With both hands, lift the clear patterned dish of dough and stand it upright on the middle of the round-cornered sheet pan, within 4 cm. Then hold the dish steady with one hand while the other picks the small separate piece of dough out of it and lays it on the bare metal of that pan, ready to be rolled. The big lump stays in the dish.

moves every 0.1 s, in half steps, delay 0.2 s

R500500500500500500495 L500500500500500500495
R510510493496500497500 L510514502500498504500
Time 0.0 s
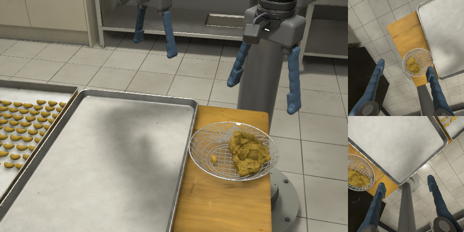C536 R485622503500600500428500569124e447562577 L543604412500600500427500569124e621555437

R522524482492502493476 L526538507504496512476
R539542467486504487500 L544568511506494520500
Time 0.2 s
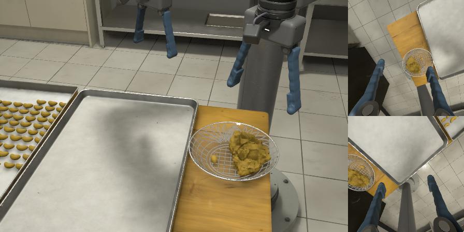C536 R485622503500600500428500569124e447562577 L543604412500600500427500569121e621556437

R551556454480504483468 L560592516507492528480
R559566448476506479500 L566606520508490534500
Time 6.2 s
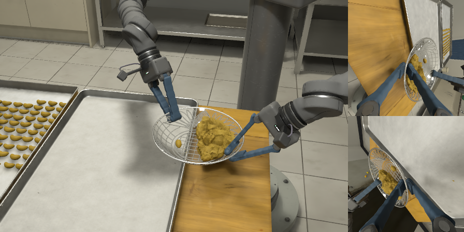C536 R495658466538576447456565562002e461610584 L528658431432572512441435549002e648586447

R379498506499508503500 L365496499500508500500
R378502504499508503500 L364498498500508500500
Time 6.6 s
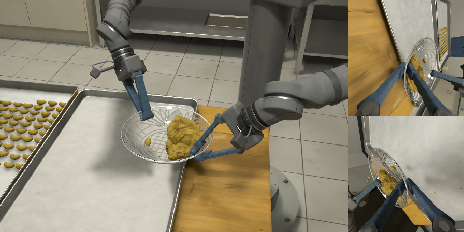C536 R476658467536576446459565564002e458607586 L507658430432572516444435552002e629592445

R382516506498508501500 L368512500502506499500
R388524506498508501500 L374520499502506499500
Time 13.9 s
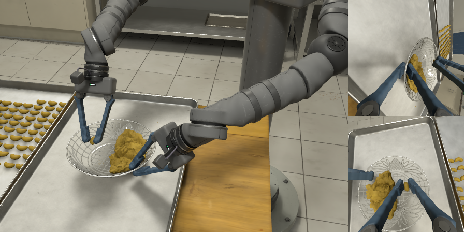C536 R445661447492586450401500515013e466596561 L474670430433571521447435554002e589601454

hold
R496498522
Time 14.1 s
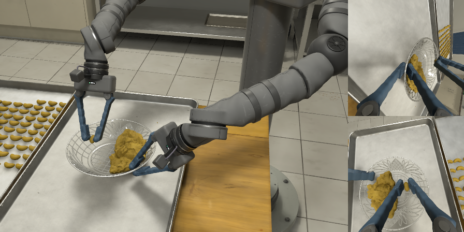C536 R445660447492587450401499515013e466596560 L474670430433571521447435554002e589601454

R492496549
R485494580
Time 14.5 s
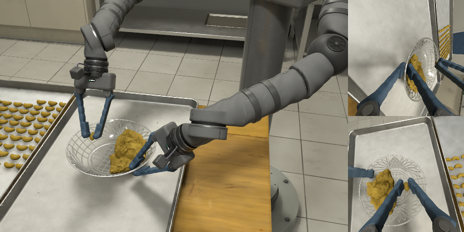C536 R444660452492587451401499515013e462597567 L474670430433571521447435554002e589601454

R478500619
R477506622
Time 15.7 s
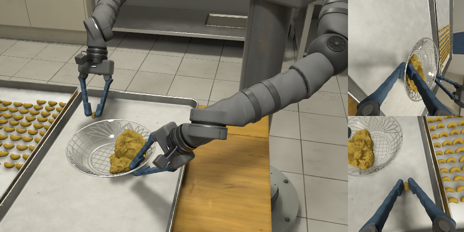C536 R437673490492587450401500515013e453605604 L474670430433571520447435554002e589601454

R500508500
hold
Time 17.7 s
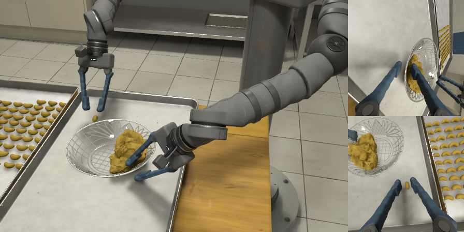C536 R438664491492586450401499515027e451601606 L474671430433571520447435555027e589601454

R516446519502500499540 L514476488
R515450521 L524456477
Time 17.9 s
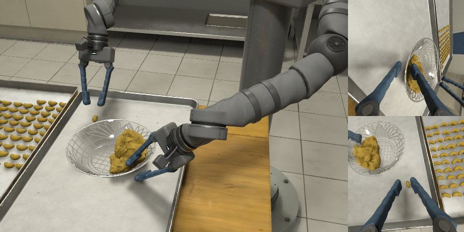C536 R439660492492586450401500515040e450599608 L474671430433571520447435555027e589601454

R517456520 L536438470
R516460519e488474520 L544418468
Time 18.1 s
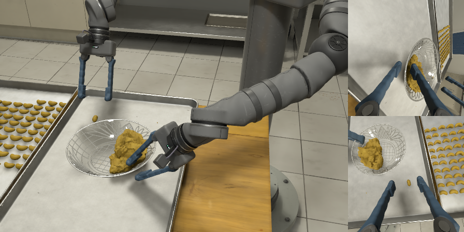C536 R440655493492587451401500515067e449597610 L475669429433571520447435555027e592599452

R514466518 L549408473502500499540
R512476514 L545410483502500499540
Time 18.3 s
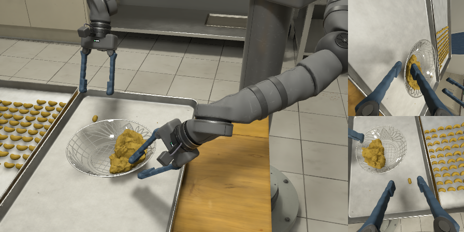C536 R441652495492587451401500515070e448596611 L478664427433571520447435555027e596596449

R507482510 L538418492502502499540
L527438500500502500540
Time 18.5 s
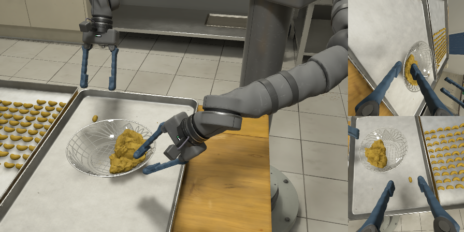C536 R443649497492587451401500515070e447594613 L482656424433571520447435555027e601593446

L517456503500502500540
L509478504500500500522
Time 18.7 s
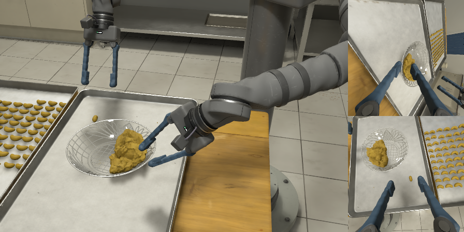C536 R443648497492587451401500515070e447593613 L485650424433571520447435555036e605590445

L505490502
hold
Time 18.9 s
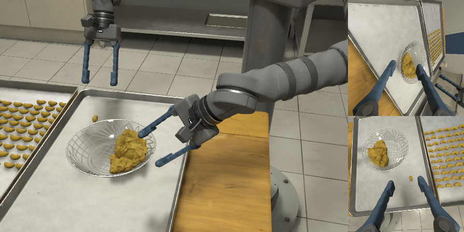C536 R443647497493587451401500515070e447593613 L486646424433571520447435555067e606589444

hold
hold
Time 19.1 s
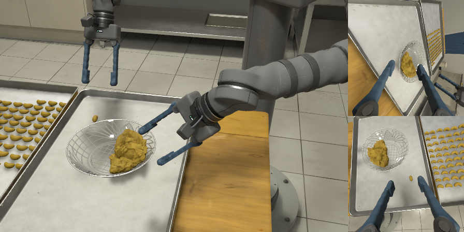C536 R443647497493587451401500515070e447593613 L487646424433572520447435555070e607589444

hold
hold
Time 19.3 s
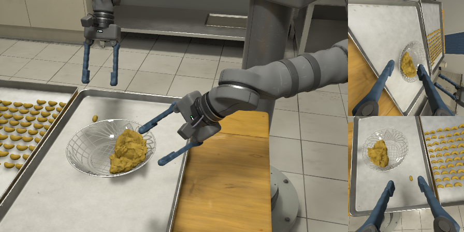C536 R443647497493587451401500515070e447593613 L487645424433571520447435555070e607589444

hold
hold
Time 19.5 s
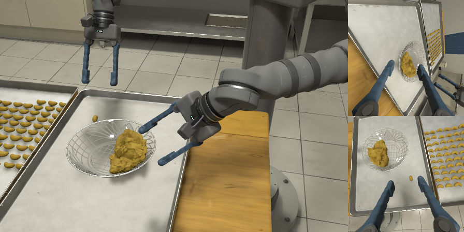C536 R443647497493587451401500515070e447593613 L487645424433571520447435555070e607589444

hold
hold
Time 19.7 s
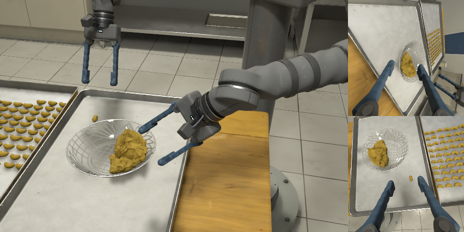C536 R443647497493587451401500515070e447593613 L487645424433571520447435555070e607589444

hold
hold
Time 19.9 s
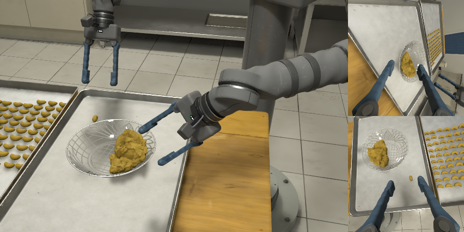C536 R443647497493587451401500515070e447593613 L487645424433571520447435555070e607589444

done
